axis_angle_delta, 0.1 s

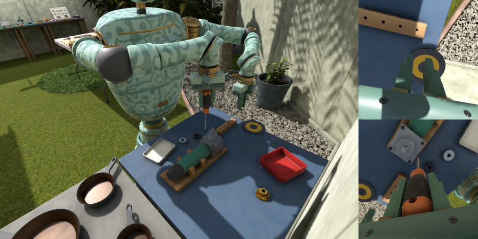R 402 48 218, 0 0 -100, -56 -83 0, 30. L 394 281 114, 0 -1 -100, -11 99 -1, 17. Base. Camera 839 -375 585, -67 45 -58, 59 81 -5

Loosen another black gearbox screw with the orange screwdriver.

right position: 0.2 -0.7 -0.1; rotation: -0.01 0.01 -1.00 26.5; gripper: 0.0
left position: 0.0 0.0 0.0
base: 0.0 0.0 0.0
